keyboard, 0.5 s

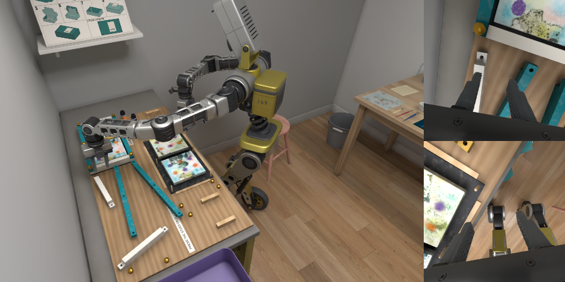R -140 831 1217, 0 100 0, 30 0 95, 66. L -492 849 867, -7 100 -6, 84 9 53, 40. Base. Camera 944, -1 63 77, 100 1 0

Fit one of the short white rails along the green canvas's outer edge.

L> a14 f13 s33 q4 j1
